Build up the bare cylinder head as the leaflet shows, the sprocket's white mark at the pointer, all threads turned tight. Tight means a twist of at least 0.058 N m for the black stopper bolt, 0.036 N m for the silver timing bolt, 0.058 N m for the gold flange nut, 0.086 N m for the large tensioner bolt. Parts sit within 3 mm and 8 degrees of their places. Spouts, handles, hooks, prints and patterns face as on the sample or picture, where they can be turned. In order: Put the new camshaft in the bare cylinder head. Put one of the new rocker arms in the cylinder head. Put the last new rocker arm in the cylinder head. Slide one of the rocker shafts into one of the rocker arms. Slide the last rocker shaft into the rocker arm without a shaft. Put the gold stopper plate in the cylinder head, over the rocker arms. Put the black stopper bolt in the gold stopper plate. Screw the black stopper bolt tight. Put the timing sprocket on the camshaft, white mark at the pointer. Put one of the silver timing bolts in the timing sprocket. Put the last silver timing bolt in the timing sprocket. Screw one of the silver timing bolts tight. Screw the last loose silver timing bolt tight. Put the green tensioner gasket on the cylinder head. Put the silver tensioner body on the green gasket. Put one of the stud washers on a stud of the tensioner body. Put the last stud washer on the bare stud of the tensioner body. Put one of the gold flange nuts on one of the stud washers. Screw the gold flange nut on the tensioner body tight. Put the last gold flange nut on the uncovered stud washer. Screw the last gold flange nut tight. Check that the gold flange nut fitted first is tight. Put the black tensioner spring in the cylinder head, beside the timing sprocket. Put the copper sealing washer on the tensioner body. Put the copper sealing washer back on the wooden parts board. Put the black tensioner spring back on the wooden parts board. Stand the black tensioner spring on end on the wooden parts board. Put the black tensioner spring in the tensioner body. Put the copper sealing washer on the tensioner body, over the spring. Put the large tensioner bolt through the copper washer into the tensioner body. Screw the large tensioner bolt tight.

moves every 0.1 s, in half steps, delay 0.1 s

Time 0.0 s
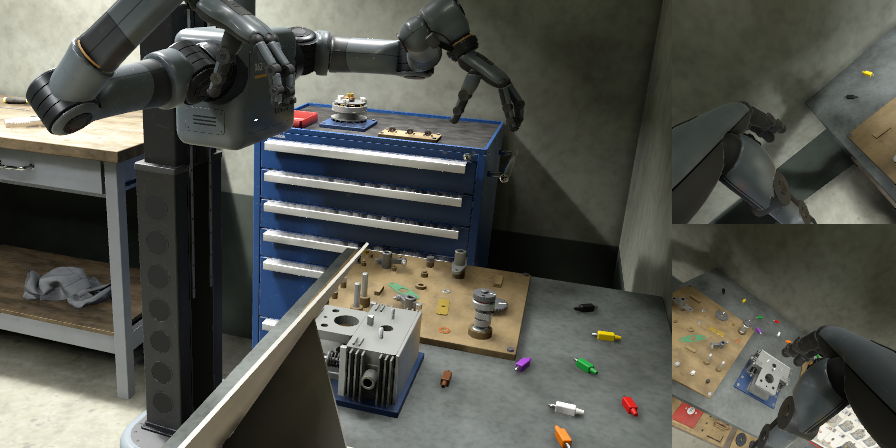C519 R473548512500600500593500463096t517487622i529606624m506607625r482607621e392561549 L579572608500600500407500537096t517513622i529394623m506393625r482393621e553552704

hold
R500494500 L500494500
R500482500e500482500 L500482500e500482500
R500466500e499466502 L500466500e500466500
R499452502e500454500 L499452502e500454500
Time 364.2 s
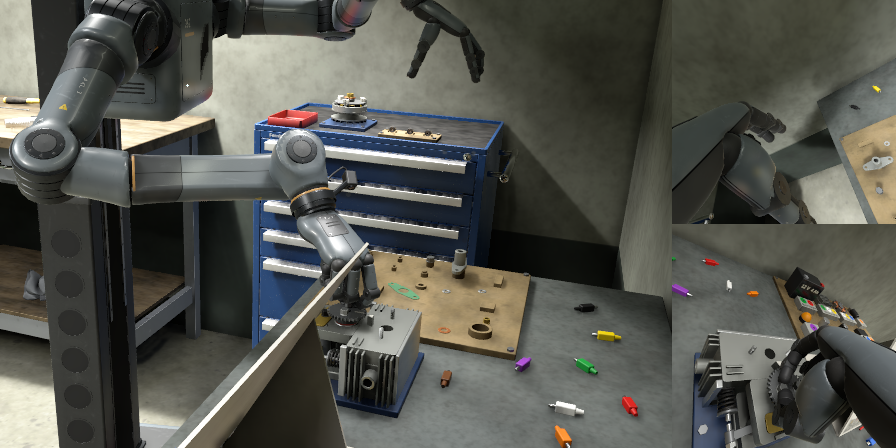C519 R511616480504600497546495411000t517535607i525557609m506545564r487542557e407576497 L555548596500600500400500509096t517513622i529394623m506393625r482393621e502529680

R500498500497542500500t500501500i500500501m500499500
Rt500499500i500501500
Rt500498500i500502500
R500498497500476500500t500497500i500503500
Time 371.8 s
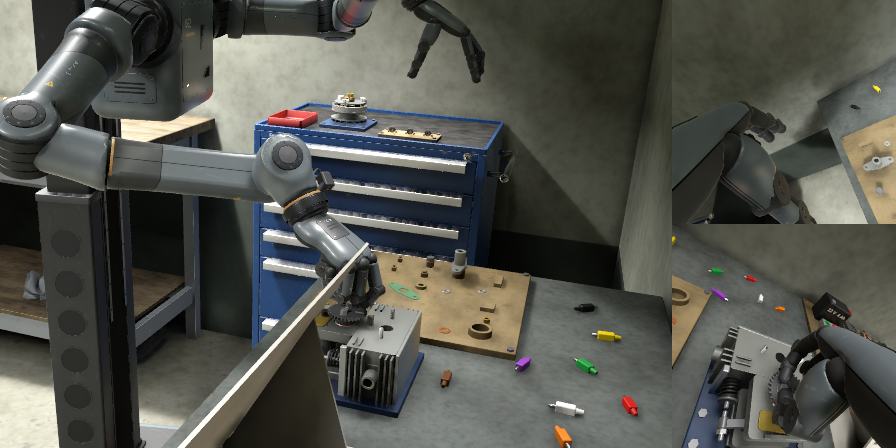C519 R512617480505600498577495436000t517536608i525556609m506544564r487541557e399564492 L555548596500600500400500509096t517513622i529394623m506393625r482393621e502529680

Rr500499500
R500500500500498500500t500498500i500502500
R502498501500496500500t500497500i500503500
R502498501500488500500e499482492
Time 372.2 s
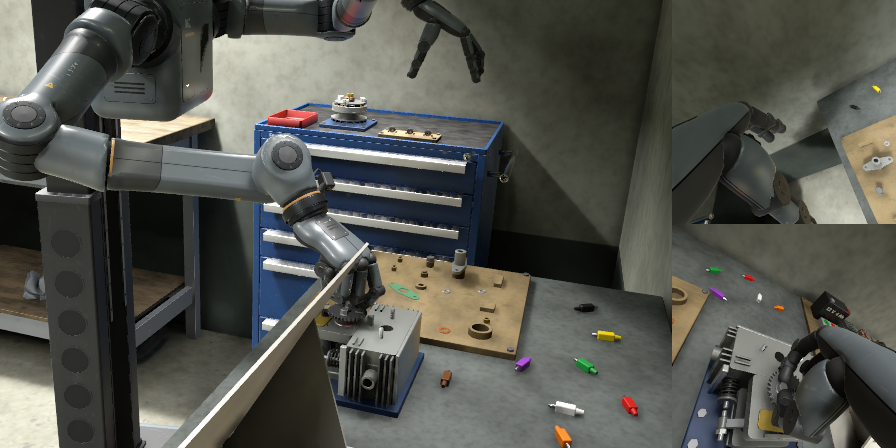C519 R512617480505600498576495436000t517534608i525558609m506544565r487541557e399564492 L555548596500600500400500509096t517513622i529394623m506393625r482393621e502529680

R503498500500454500500i500502500m500500501r500500501
R503498500500420500500m500499505r500499505
R502498501500416500500m500499507r500499506
R502498501501430498500m500500506r500499506
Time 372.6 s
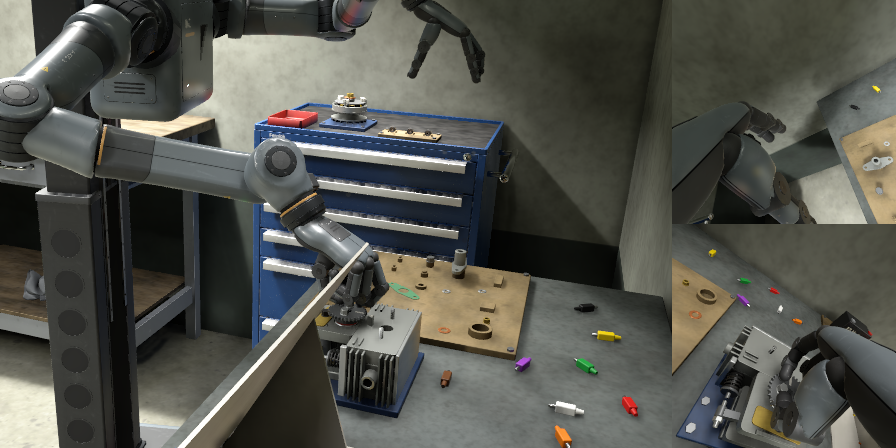C519 R512617480505600500593496463004t517532608i525560609m506544567r487540559e398554488 L555548595500600500400500509096t517513622i529394623m506393625r482393621e502529680

R503498500501442498500m500500504r500500504
R503498500500454500500m500500503r500501503e535432485
R503496500500474500500m500500502 Le498498503
hold
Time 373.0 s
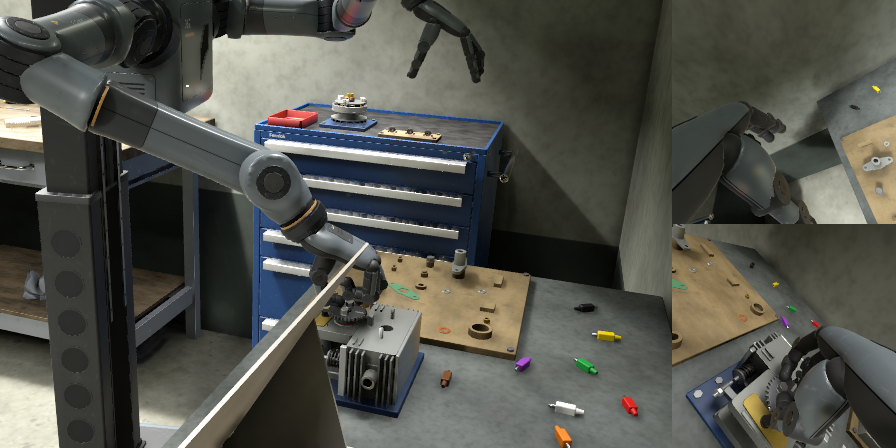C519 R513617480505600502600495506004t517532608i525561609m506543574r487540565e404536483 L555548595500600500400500509096t517513622i529394623m506393625r482393621e502529680

hold
hold
hold
R501502498500486500500
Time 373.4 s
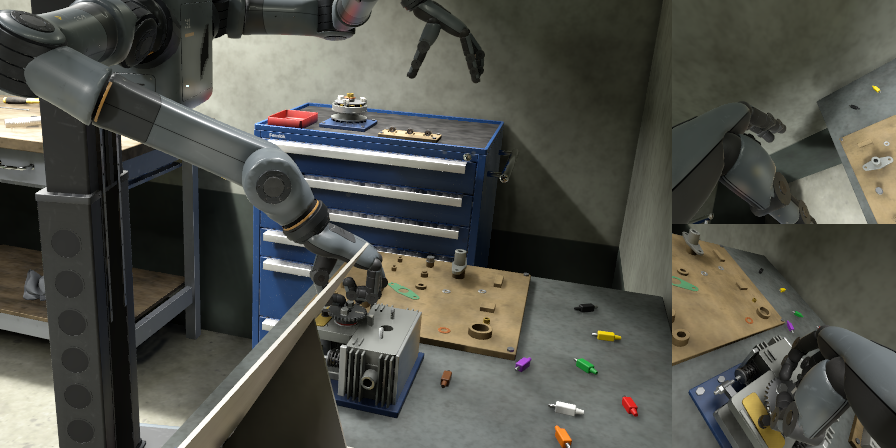C519 R513616480505600503599495510004t517532608i525561609m506544575r487540566e405534483 L555548595500600500400500509096t517513622i529394623m506393625r482393621e502529680

R501502498498472499500t500503500i500497500
R503500500498478499500t500505500i499495500
R500500503500492500500i499495500
Rt500499500i499495500
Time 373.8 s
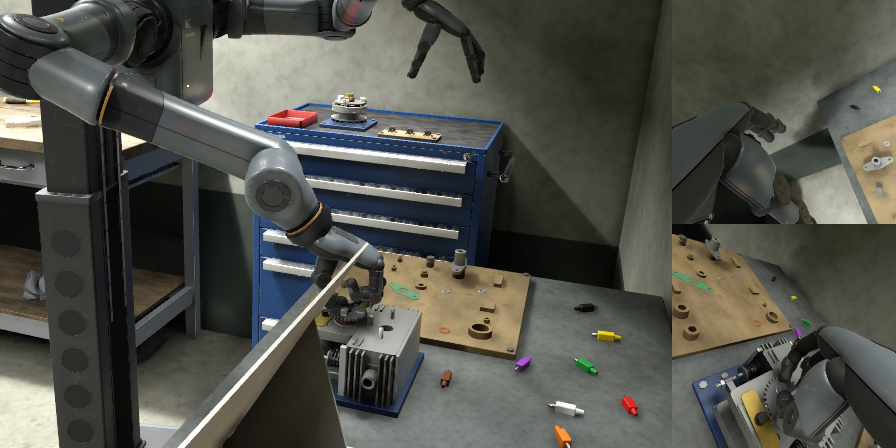C519 R513617480505600503597495523000t517534608i525558609m506544575r487540566e406536483 L555548595500600500400500509096t517513622i529394623m506393625r482393621e502529680

Rt501503498i500496497
Rt502512493i499489492m500500497r500500498
Rt504520489i499483487r500500497
Rt504521488i498481486m500500497r500500497
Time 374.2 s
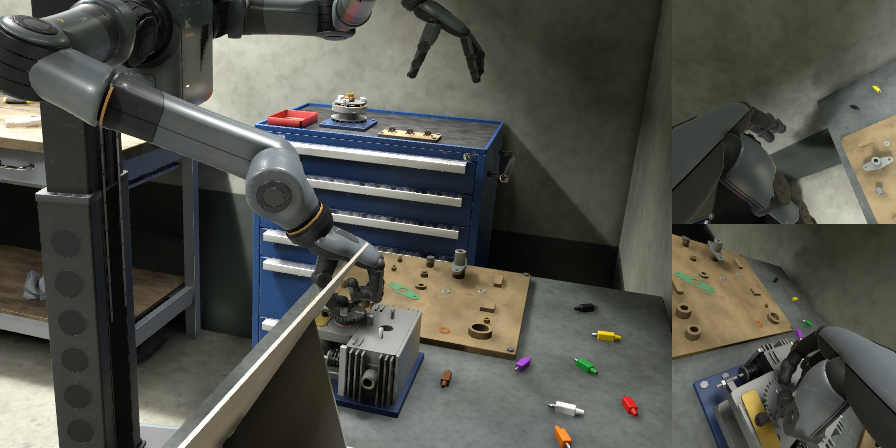C519 R513617480504600503597495524000t517535607i525556609m506544574r487541566e406536483 L555548596500600500400500509096t517513622i529394623m506393625r482393621e502529680

Rt504522487i498480485m500500497r500500497
Rm500500497r500500497
R500502500m500500497r500500497
R500502500500502500500m500500497r500500497
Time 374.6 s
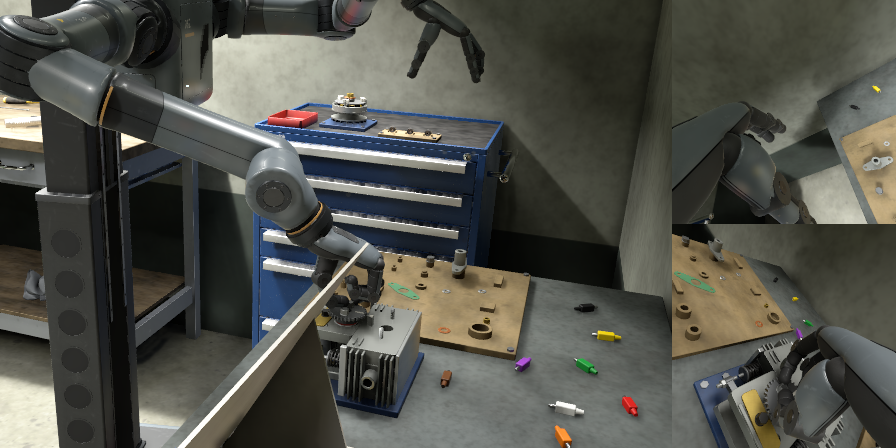C519 R513617480505600503597495524000t517535607i525556609m506544570r487541562e406536483 L555548595500600500400500509096t517513622i529394623m506393625r482393621e502529680

R500502497500506500500
R500502497500524500500m500500497r500501498e489500502
R498502499502544501500e471526506
R497504500502558501500
